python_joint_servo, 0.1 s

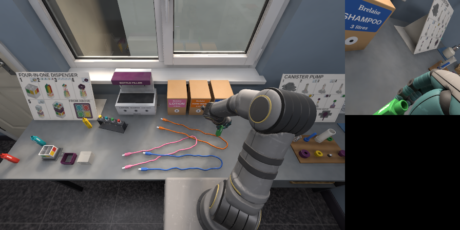R joints 27 28 29 123 -76 49 131, 440 -100 121, 0 0 -100, 31 -95 0, 17, tips 13 26 104, 20 55 105, 6 56 104. Torso joints 587. Base. Head 0 52. Camera 15 159 772, 62 0 -79, 0 -100 0
arm.servo_j([0.479, 0.481, 0.502, 2.145, -1.327, 0.851, 2.280])
arm.gripper.move(0.017)
arm.move_thumb(0.013, 0.026, 0.104)
arm.move_index(0.020, 0.055, 0.105)
arm.move_middle(0.006, 0.056, 0.104)
torso.move(0.587)
base.move(0.000, 0.000, 0.000)
head.move(0.001, 0.908)

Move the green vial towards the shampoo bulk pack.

arm.servo_j([0.574, 0.528, 0.419, 2.043, -1.373, 0.757, 2.144])
arm.gripper.move(0.003)
arm.move_thumb(0.014, 0.038, 0.101)
arm.move_index(0.019, 0.049, 0.103)
arm.move_middle(0.005, 0.050, 0.103)
